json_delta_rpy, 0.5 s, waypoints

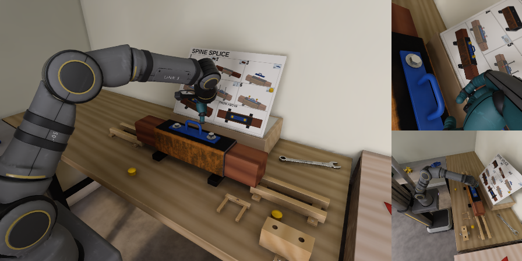R 596 -39 1002, -1 -1 -100, 85 53 -1, 13, tips 14 21 91, 14 57 92, 5 36 62. Base. Camera 18 -418 1348, 72 50 -48, 57 -82 -2

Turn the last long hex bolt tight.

{"arm": {"position": {"x": -2.7, "y": -34.5, "z": -15.3}, "rotation": {"roll": 0.3, "pitch": -0.7, "yaw": 37.4}, "thumb": {"thumb_x": -0.6, "thumb_y": -0.8, "thumb_z": 0.0}, "index": {"index_x": 0.0, "index_y": 0.1, "index_z": 0.1}, "middle": {"middle_x": 0.0, "middle_y": 0.3, "middle_z": -0.3}}, "base": {"forward": 0.0, "left": -0.1, "turn_left": 0.0}}
